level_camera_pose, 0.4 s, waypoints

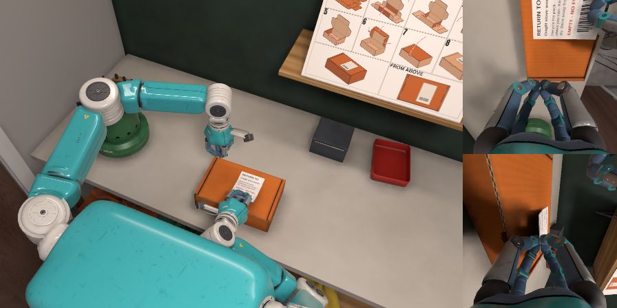R 43 985 589, 32 44 84, 79 -62 2, 0, tips 0 -7 122, 7 0 123, 0 7 122, -6 0 122. L -23 928 710, 0 100 1, 39 0 -92, 5, tips 0 9 124, 8 0 123, 0 -9 123, -9 0 123. Base. Camera 1945, 1 80 60, 100 -1 0
R511746397532544584579438502000t500500500i500500500m500500500r500500500 L494732428500600501539500408005t500500500i500500500m500500500r500500500 B500500500

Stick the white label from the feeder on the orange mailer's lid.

Rt500506497i492498495m500493497r514499491 L510737420500600501539500408004t500499500m500501500
